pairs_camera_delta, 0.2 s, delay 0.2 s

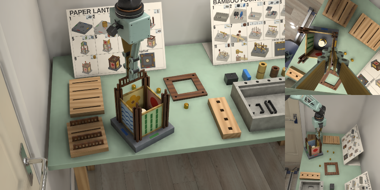R -38 -78 1281, 1 75 66, -57 -54 62, 4. Base. Camera 1019, -1 -75 -66

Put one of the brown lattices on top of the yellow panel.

position x=+0 y=+22 z=+19 rotation rx=+0.1 ry=-0.1 rz=+0.1 grip=-4 | base forward=+0 left=+0 turn_left=+0.0
